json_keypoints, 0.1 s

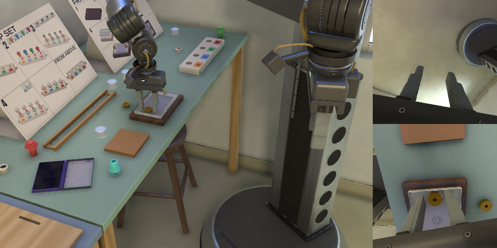R 365 -241 46, 0 0 -100, 71 -71 0, 33. L 382 418 351, 0 0 -100, -68 -74 0, 40. Base. Camera 866 804 781, -43 -70 -57, -84 54 -3
{"right": {"points": [364.4, -240.9, 165.6, 345.8, -222.4, 45.5, 383.3, -260.0, 45.6]}, "left": {"points": [381.8, 418.4, 470.5, 361.5, 396.4, 350.6, 402.0, 440.5, 350.5]}, "base": [0.0, 0.0, 0.000]}

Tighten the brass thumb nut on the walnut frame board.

{"right": {"points": [364.7, -241.1, 165.2, 339.3, -234.2, 45.2, 390.5, -248.4, 45.3]}, "left": {"points": [381.9, 418.6, 470.6, 361.5, 396.6, 350.6, 402.1, 440.6, 350.6]}}
